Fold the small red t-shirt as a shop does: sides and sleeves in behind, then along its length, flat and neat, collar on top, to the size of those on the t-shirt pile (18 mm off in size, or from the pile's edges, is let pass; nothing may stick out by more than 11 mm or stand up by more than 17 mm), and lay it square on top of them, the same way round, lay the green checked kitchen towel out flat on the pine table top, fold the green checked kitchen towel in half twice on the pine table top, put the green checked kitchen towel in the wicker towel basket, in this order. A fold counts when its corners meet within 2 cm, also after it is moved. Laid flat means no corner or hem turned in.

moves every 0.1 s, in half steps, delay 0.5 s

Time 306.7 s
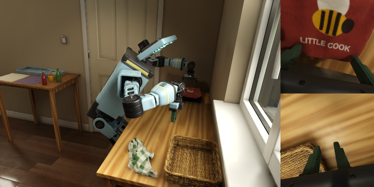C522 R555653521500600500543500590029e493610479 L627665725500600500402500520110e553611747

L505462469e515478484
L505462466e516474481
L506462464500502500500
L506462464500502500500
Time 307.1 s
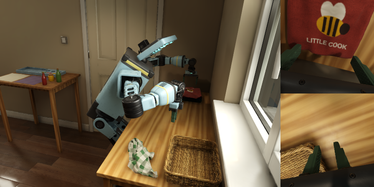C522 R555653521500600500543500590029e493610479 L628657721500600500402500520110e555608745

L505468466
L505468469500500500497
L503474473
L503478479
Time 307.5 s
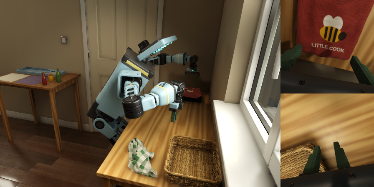C522 R555653521500600500543500590029e493610479 L629649714501600500402501521107e558603741

L502488487
hold
hold
hold
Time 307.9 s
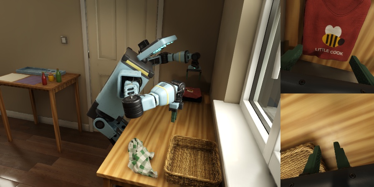C522 R555653521500600500543500590029e493610479 L630641707500600500402500521104e561600737

L497506490504502499500
L492512481510502497500
L491516474513500497500
L491518471513500497500
L488520468515500495500
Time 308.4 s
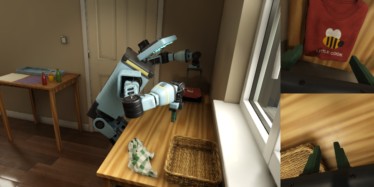C522 R555653521500600500543500590029e493610479 L630640705500600501402500521104e561600736

L486520465516500497503
L485522461516500497500
L485524458515500495500e511498480
L486524459516500494500e515496474
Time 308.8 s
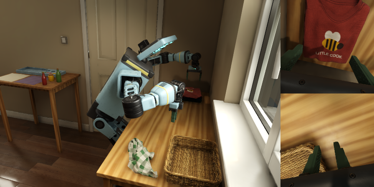C522 R555653521500600500543500590029e493610479 L629644700503600509402501522104e562600735

L485522458517500496500e518498469
L483524456516500497500
L485524455515500495500
L485524458516500494500
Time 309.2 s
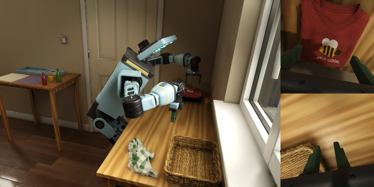C522 R555653521500600500543500590029e493610479 L625649692506598521402501522107e565600731

L486522459517500496500
L485522461516500497500
L486520462515500495500e516500457
L487518466515500495500e513492457
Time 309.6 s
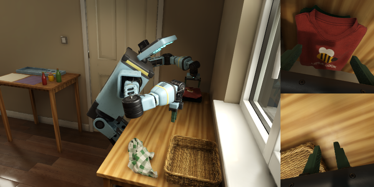C522 R555653521500600500543500590029e493610479 L622655681510593534402502522107e569601724

L490516469513500497500e512484456
L492514472513500497500e509488458
L492512478511500498500e508492464
L495506488507500499500e503492476
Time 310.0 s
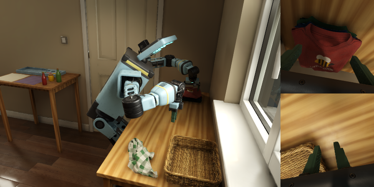C522 R555653521500600500543501590029e493610479 L618659672513588546403503522107e573602714

hold
hold
hold
hold
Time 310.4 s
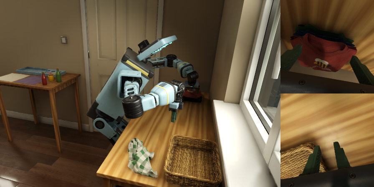C522 R555653521500600500543500590029e493610479 L617662667514583553403503522107e575599705

hold
L500498500
hold
hold
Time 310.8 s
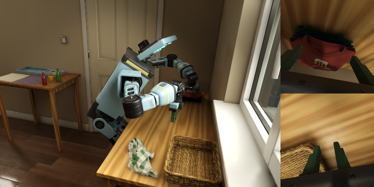C522 R555653521500600500543500590029e493610479 L616662667515583554403503522107e575599704

hold
R503498510 L496490495494508505497
R510498521500498500503 L492480491486514512493
R514498528500496500500 L490472488483516514500
R515498529500496500500 L488470486483516514495
R515496532500496500500 L488470486485518513500
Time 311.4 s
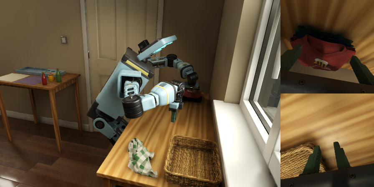C522 R555653521500600500543500590029e493610479 L616662667515583554403503522107e575599704

R517496535500496500500 L487474488488520513495
R518496540500496500500 L485480489489520512500
R520496541500494500500e549494511 L485484489489520509495e497496508
R521496543500494500500 L482486492491522508500e492488518
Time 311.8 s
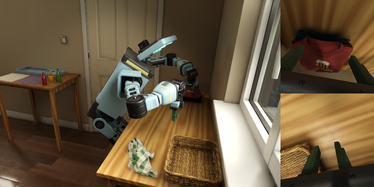C522 R558652528500600500540500591032e500610479 L614655664512590541407496535095e574596709

R521494543500496500500 L478486493491524508495
R521496546500496500500 L474488494492526509500
R522496547500496500500 L474488494492528509495
R523496549500494500500 L471490494492530509500
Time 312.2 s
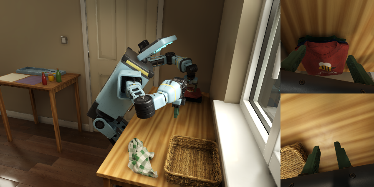C522 R563651537500600499537500593032e511610481 L611651661510594532414492550085e572595712

R523494549502494499500 L471490494494532508495
R525494547502496499500 L469490495494534508500
R523496549500496500500 L468490496494534508495
R523496549500494500500 L468492496494534508500
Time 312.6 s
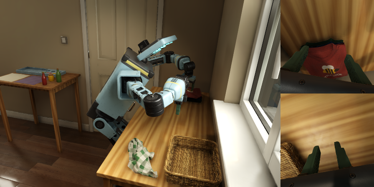C522 R567650545500600499534501594032e523609485 L606648660510596525425491566075e570593717

R522494547500494500503e545490530 L468492496494536508495
R522494544500496500500 L465492496494536508500
R521496546500496500500 L465492496494536508495e490496516
R521496543502496499500 L468494496494536508500
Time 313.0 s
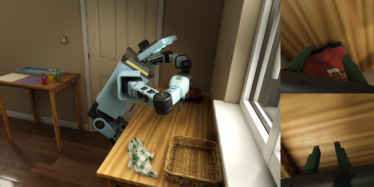C522 R573649558500600499530501595032e535609492 L598646659509598516448491585065e568594722

R520496541502496499500 L469492498495534507495
R518496540500494500500 L469492498495534507500
R519496537 L472494498495532507495
R516496534500496500500 L475496498495530507500
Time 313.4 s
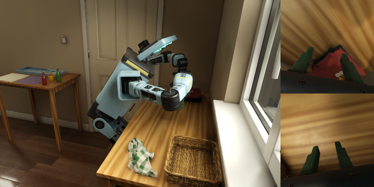C522 R577648567500600499527501596035e546608499 L591644658508599510471493595055e566594726

R515496529500496500500 L476496497495530507495
R515496527502496499500 L479494497495528507500
R511498522502496499500 L482494497495524507500
R506500513 L489498499498514504500
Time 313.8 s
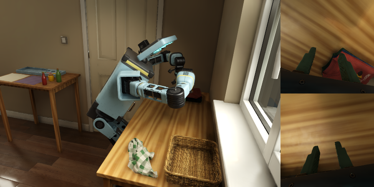C522 R582647575500600500524500597035e553607507 L585643657505600504497496600045e565595729

R501500504
hold
hold
hold
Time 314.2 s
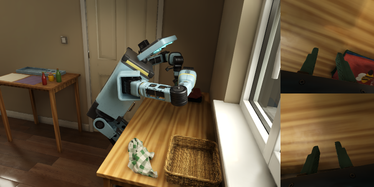C522 R585647581500600500520500598035e557607512 L580641657501600500519500598040e564596731

B500498499
B499495497
B498492496
B498489494
B498486492
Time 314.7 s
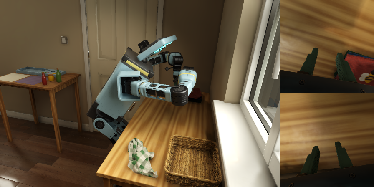C522 R585647582500600500520500598035e557607512 L579641657500600500520500598040e564596731

B497483490
B496481488
L499498498 B496478487
B495475486
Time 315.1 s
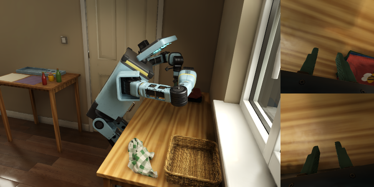C522 R583647576500600500522500598035e555607508 L579641651500600500522500598040e565596727

B495473484
B494471483
R500500500 B494469482
B494467481
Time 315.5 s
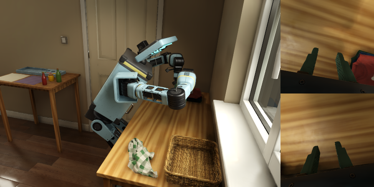C522 R580647565500600500525500597035e549607497 L578641640500600500525500597040e566596715

B493466480
B493465479
B493463478
B493462478
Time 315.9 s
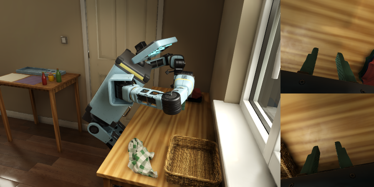C522 R573647544500600500531500595035e539607480 L575641619500600500531500595040e568596697

B492462478
B492462478
B493462477
B493462477
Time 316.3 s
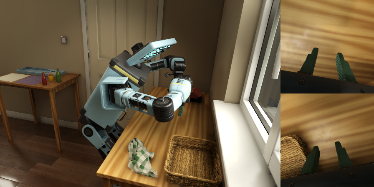C522 R565647525500600500536500593035e526607461 L572641600500600500536500593040e569596675

B492462478
B492463479
B493464479
B494466480
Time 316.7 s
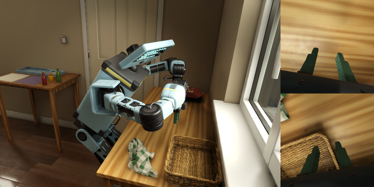C522 R553647502500600500542500591035e511607441 L565641576500600500542500591040e568596652

B494467481
B494469481
B494471482
B494472484
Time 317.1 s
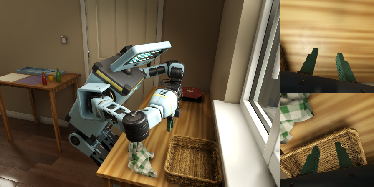C522 R541647480500600500548500587035e494607422 L558641553500600500548500588040e565596629

B495474486
B496477487
B497480488
B497483489
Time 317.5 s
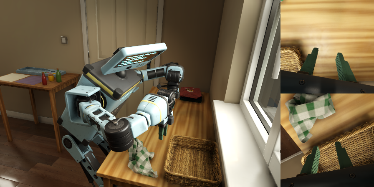C522 R528647461500600500554500584035e479607407 L549641533500600500554500584040e562596610

B497486491
B498489494
B498492496
B499495497
